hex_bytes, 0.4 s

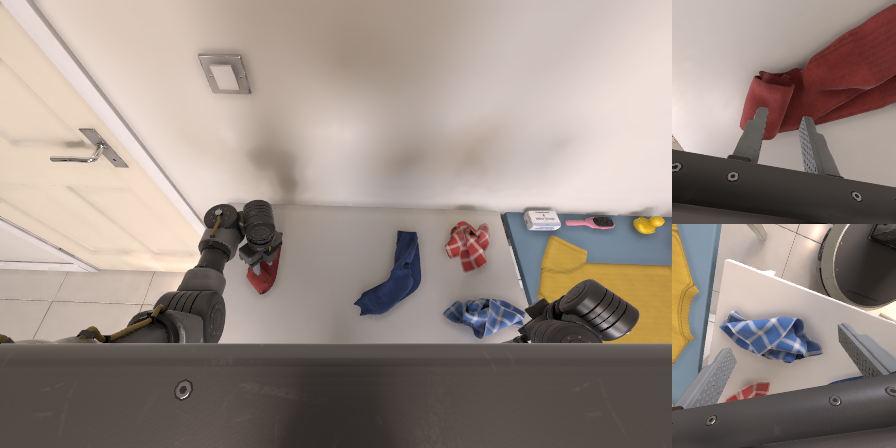R 421 688 119, 0 100 0, -86 0 -51, 110. L -213 804 324, -14 98 -17, 63 22 74, 35. Base. Head 0 60. Camera 1618, 0 87 50, 100 0 0

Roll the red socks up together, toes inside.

8008008008008008000008046AA7DC6577FC7FDA84800800800800800
